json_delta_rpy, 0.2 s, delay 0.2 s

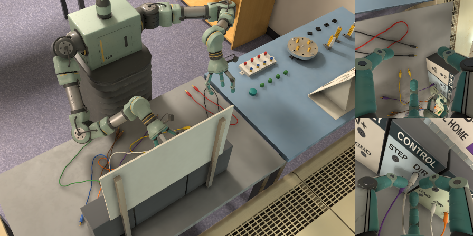R 621 -29 991, 89 15 -43, 19 -98 5, 24, tips 0 -21 132, 16 9 132, -18 10 132. L 496 317 1053, 48 -4 -88, 84 31 45, 89, tips 0 57 147, 43 -25 147, -43 -25 147. Base. Camera 1300 -538 2317, -49 37 -79, 57 82 3

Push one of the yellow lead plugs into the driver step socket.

{"right": {"position": {"x": -14.0, "y": -39.9, "z": 8.8}, "rotation": {"roll": -2.3, "pitch": 2.7, "yaw": 4.0}, "grip": 0.19, "middle": {"middle_x": -0.8, "middle_y": -0.2, "middle_z": 1.0}}, "left": {"position": {"x": -5.1, "y": -21.2, "z": -15.1}, "rotation": {"roll": 0.9, "pitch": 3.8, "yaw": 6.7}, "grip": 0.39, "thumb": {"thumb_x": 0.0, "thumb_y": -6.0, "thumb_z": -1.0}, "index": {"index_x": -7.1, "index_y": 4.1, "index_z": -7.7}, "middle": {"middle_x": 6.9, "middle_y": 4.0, "middle_z": -7.7}}}
